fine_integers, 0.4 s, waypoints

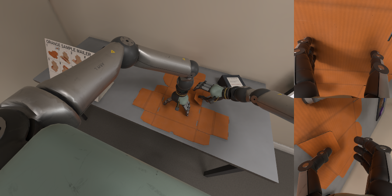R 691 -67 76, 26 74 -62, 20 58 79, 50, tips 0 -35 145, 23 33 147, 0 33 147, -23 33 147. L 568 31 17, 1 -1 -100, -1 100 -1, 126, tips 0 75 145, 23 -74 147, 0 -74 147, -23 -74 147. Base. Head 24 54. Camera 119 29 690, 53 24 -81, 41 -91 0
69107,-6710,7556,4500,26623,12942,5029,0,-3523,14523,2303,3276,14652,0,3276,14652,-2303,3276,14652,56777,3076,1725,-184,31283,-96,12610,0,7531,14518,2303,-7416,14657,0,-7407,14705,-2303,-7371,14686,0,0,0,4201,9491

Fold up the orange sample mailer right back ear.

69234,-4812,6959,4531,26612,12976,4955,0,-3423,14423,2303,3307,14657,0,3307,14657,-2303,3307,14657,56534,3021,465,-123,31330,-180,11647,0,5720,15023,2303,-6355,15028,0,-6906,14812,-2303,-7253,14762,-5,14,6,4178,9495
